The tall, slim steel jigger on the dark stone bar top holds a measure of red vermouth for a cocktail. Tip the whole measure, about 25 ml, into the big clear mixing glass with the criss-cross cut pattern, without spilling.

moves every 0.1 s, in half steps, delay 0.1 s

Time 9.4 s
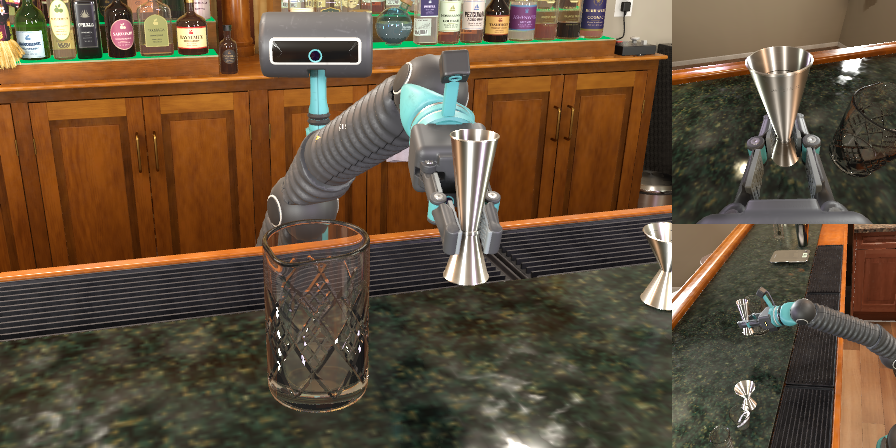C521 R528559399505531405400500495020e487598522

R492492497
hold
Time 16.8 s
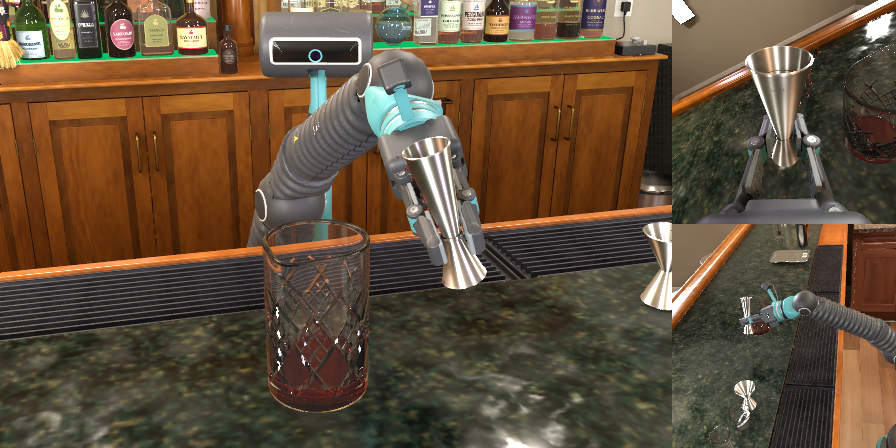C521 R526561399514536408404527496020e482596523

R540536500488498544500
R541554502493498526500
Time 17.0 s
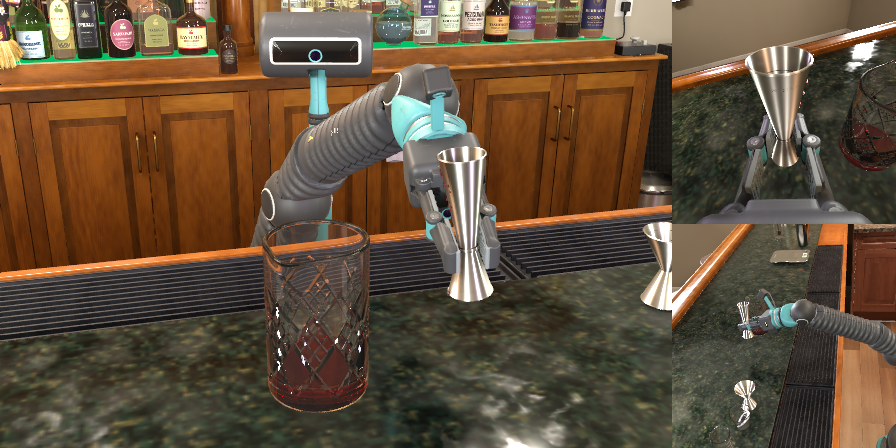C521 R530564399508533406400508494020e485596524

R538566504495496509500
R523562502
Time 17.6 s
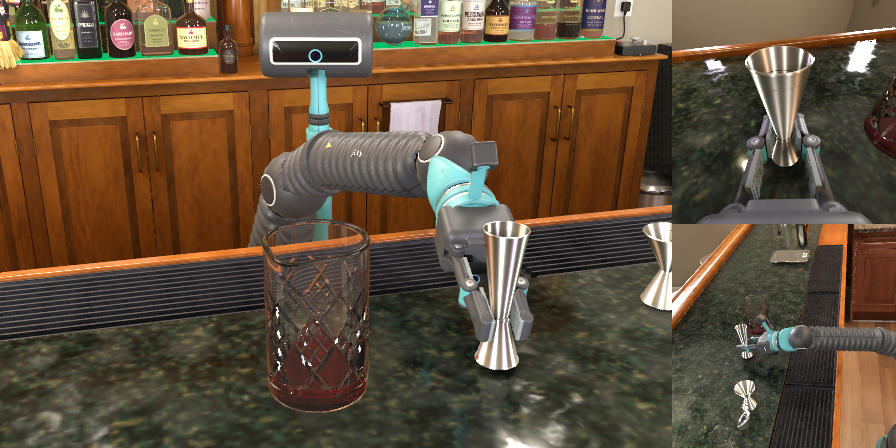C521 R537580399507531405400500492020e484593532

hold
R498500501
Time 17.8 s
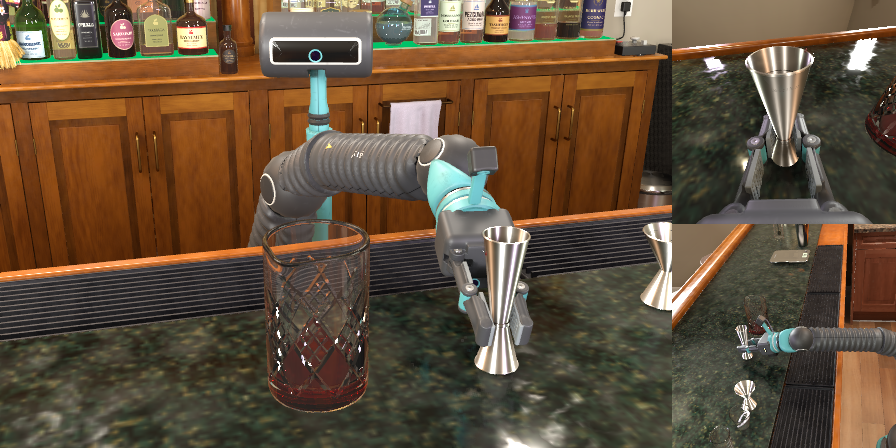C521 R537581399507531405400500492020e484593532

hold
R500500500500500500526
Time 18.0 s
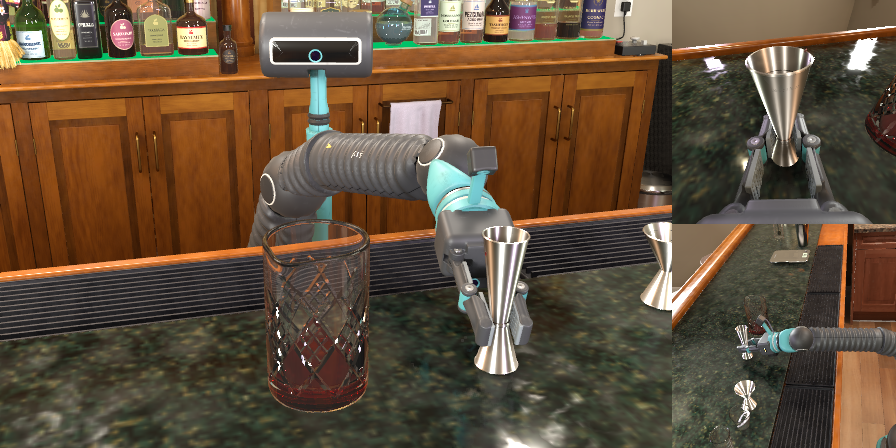C521 R537581399507531405400500492020e484593532

hold
hold
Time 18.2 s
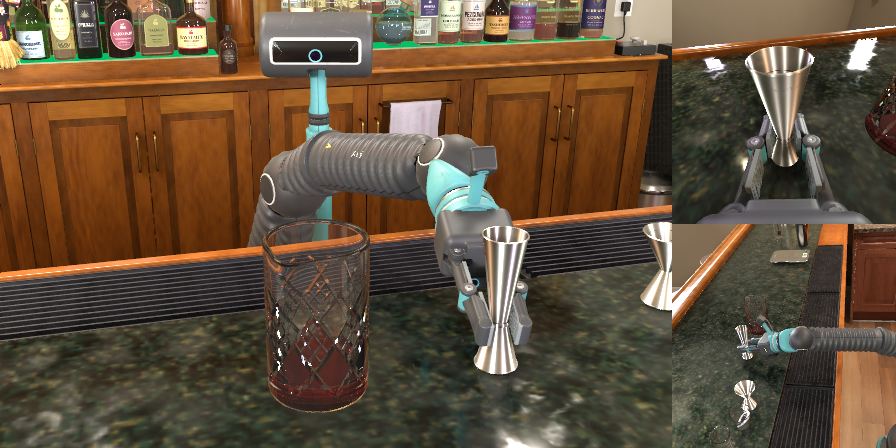C521 R537581399507531405400500492020e484593532

hold
hold
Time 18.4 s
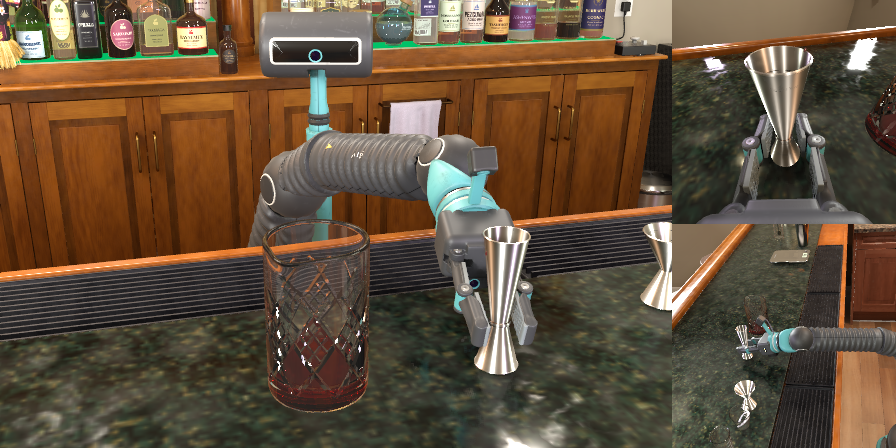C521 R537581399507531405400500492036e484593532

hold
R499500503500500500513
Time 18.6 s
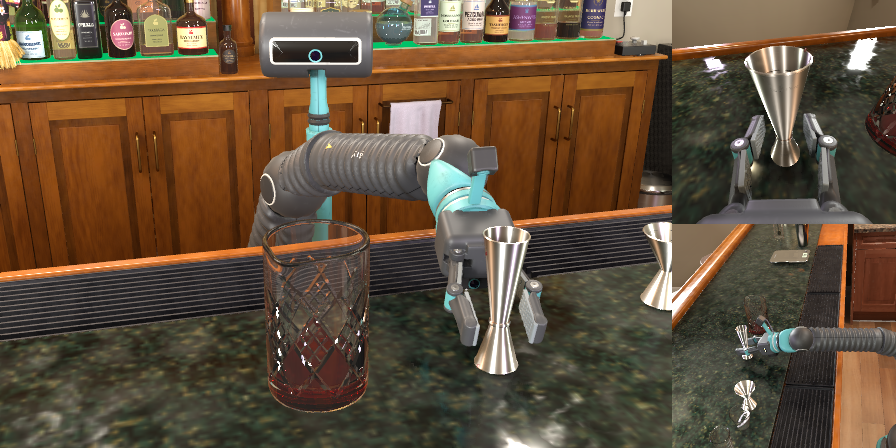C521 R537581399507531405400500492046e484593532

R498498510
R498494519500500500514
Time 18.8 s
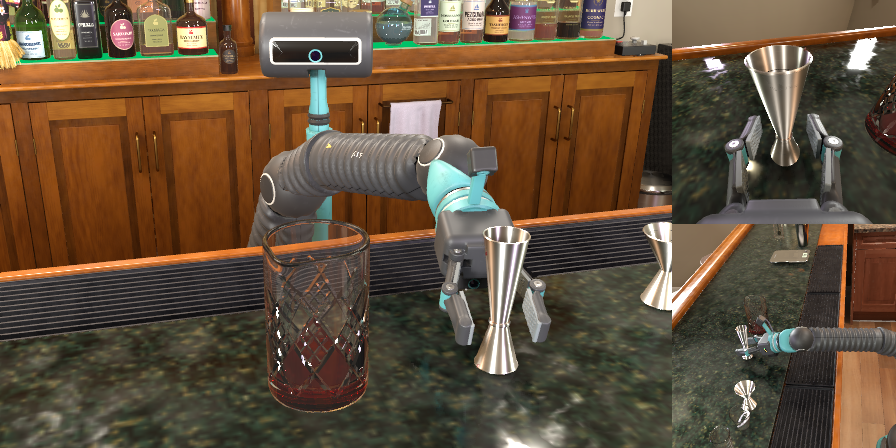C521 R537581399507531405400500492059e484593532

R498486537
R496476555500500500511
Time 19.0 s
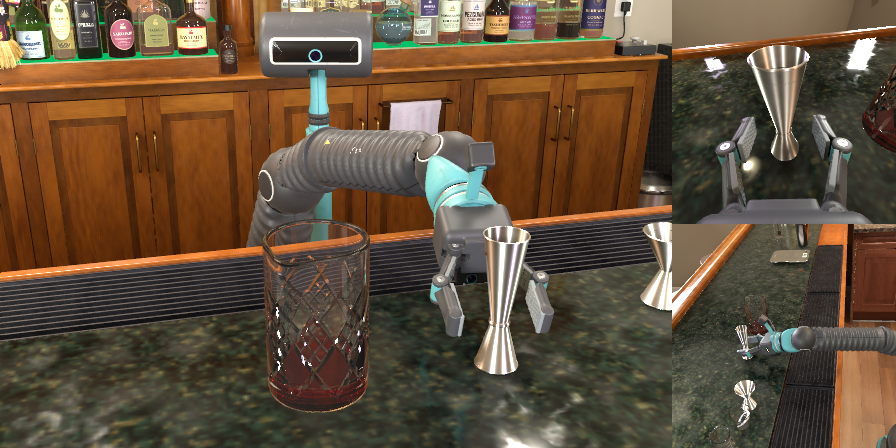C521 R537581402507531405400500492068e483592534

R494462570
R494454574502500499511
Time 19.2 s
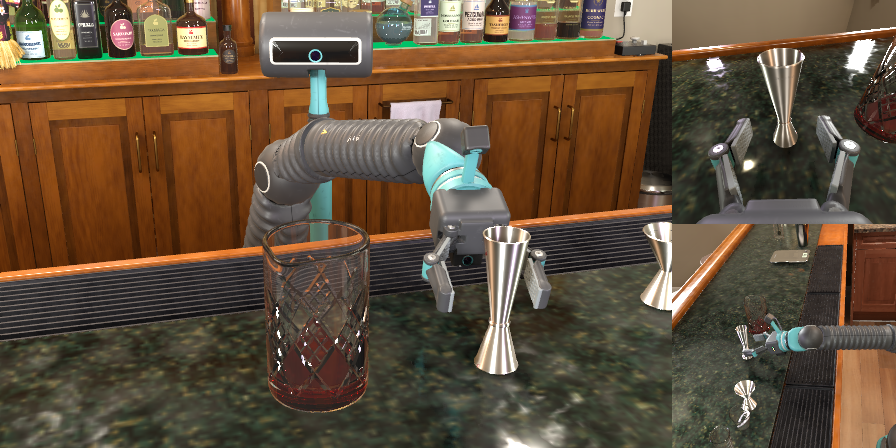C521 R536577409507531405400500492078e481590538

R495452567
R495458554500500500511
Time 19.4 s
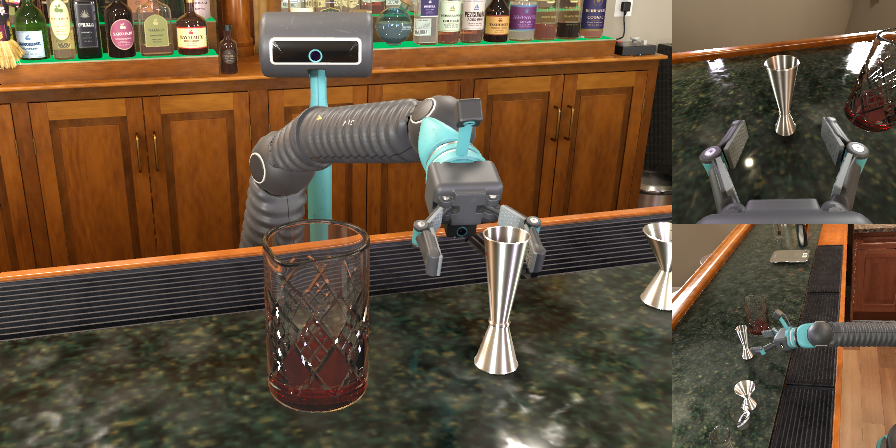C521 R536572417508531405400500492087e478588544

R497470535
R497480521
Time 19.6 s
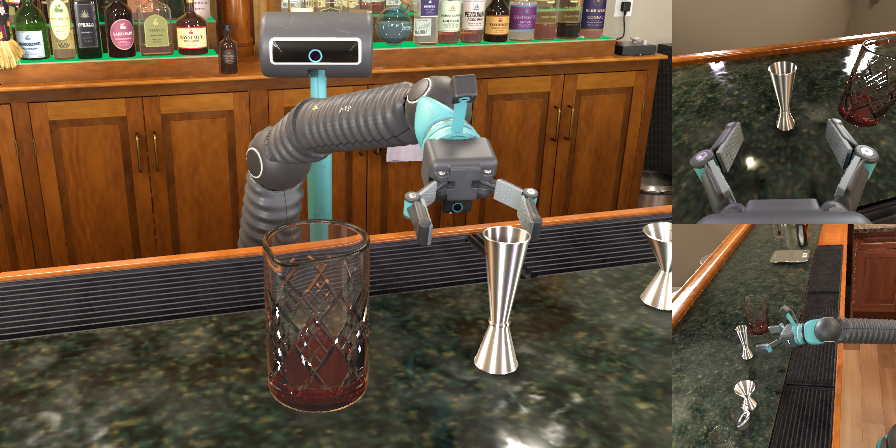C521 R535568422508531405400500492096e477587548

R500490509
hold
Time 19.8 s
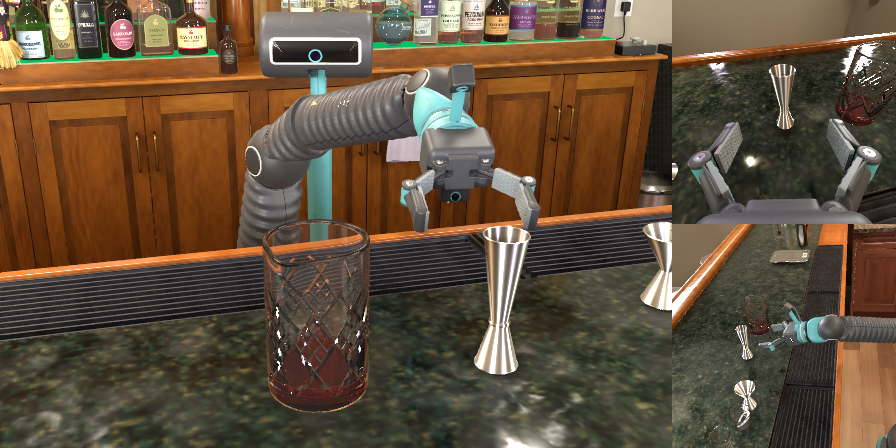C521 R535566424507531405400500492096e476586549

R500500500
hold
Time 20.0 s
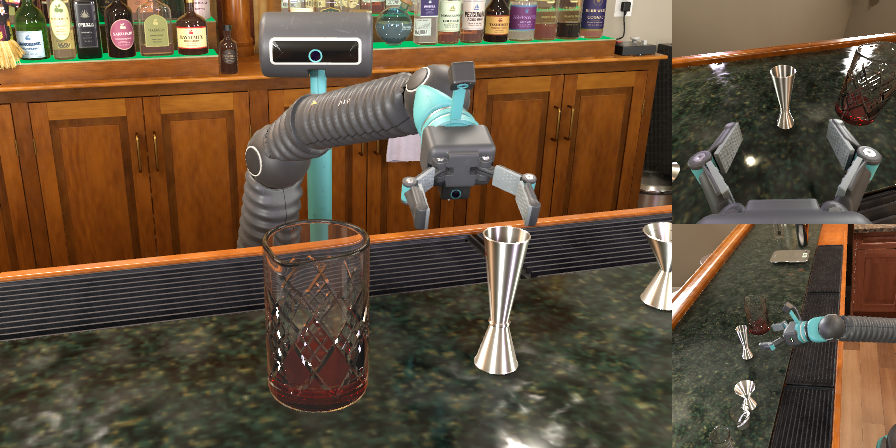C521 R535566424507531405400500492096e476586549

hold
hold
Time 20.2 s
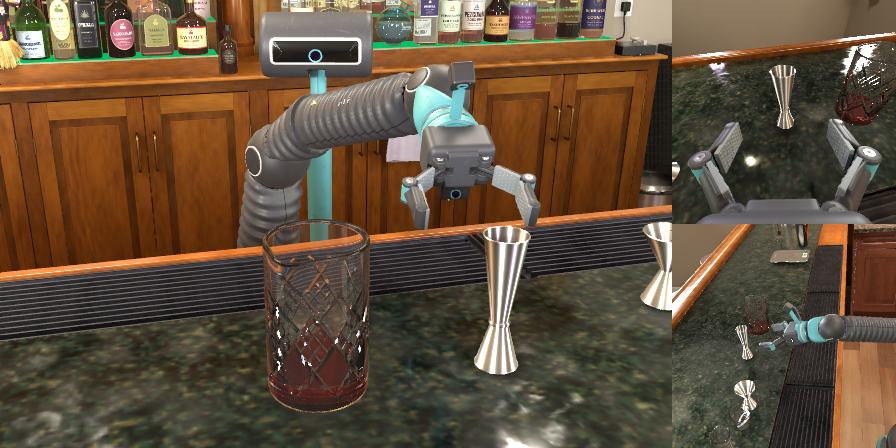C521 R535566424507531405400500492096e476586549

hold
hold
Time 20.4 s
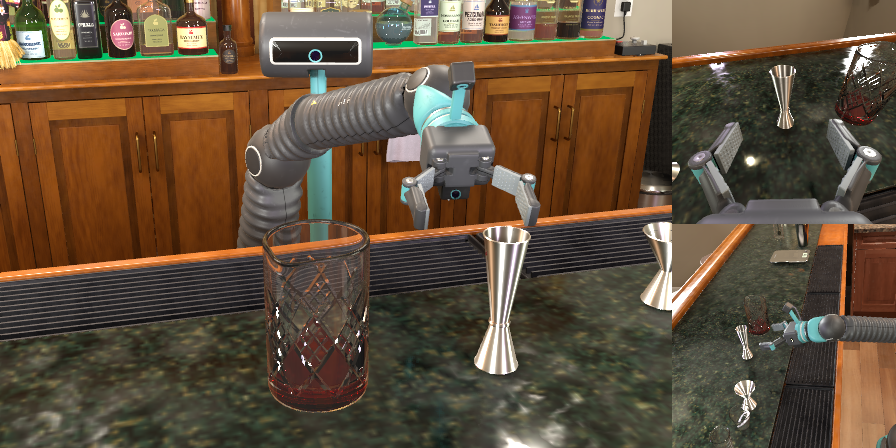C521 R535566424507531405400500492096e476586549

hold
hold
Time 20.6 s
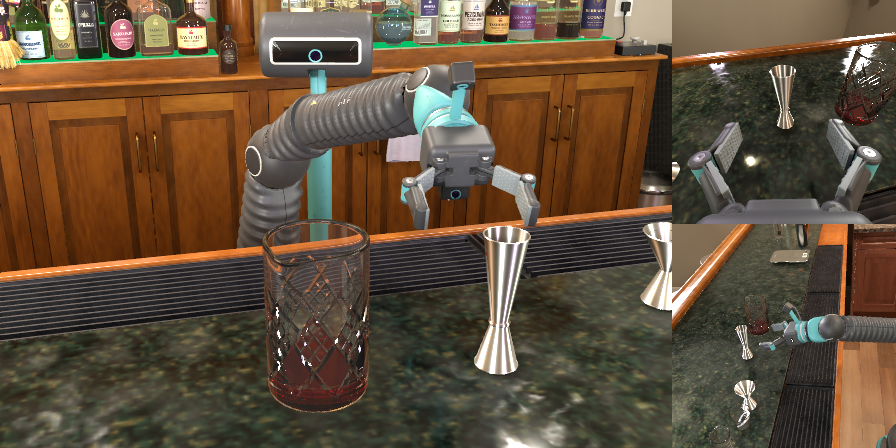C521 R535566424507531405400500492096e476586549

hold
hold
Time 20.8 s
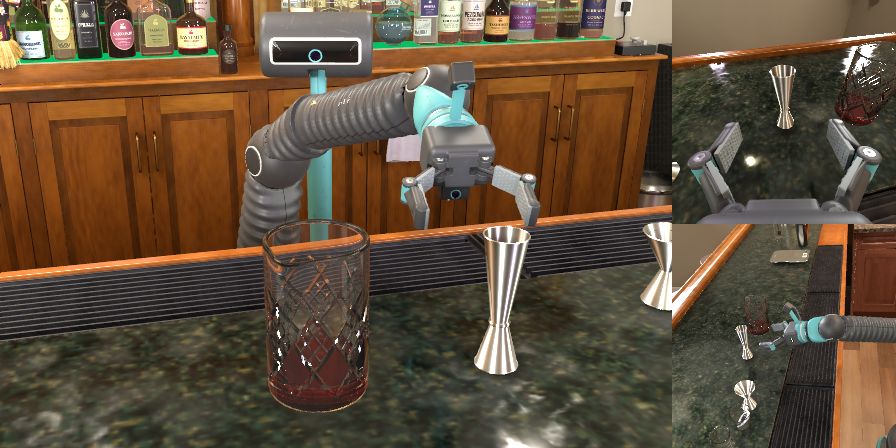C521 R535566424507531405400500492096e476586549

hold
hold
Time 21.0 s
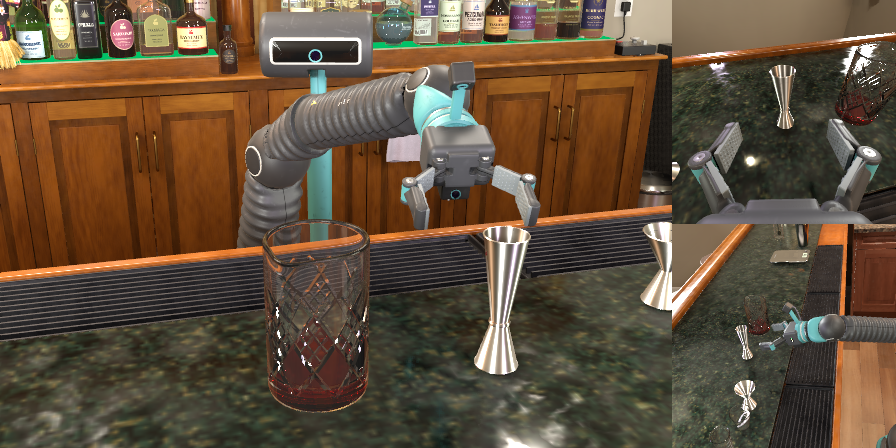C521 R535566424507531405400500492096e476586549

hold
hold
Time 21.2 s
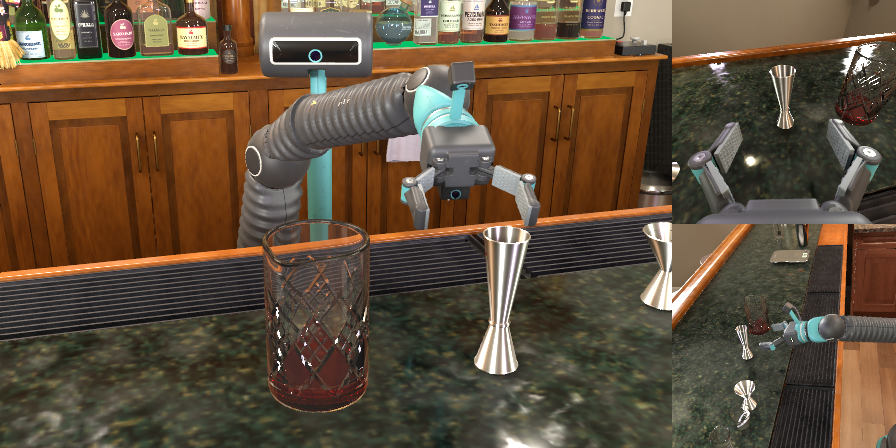C521 R535566424507531405400500492096e476586549

done
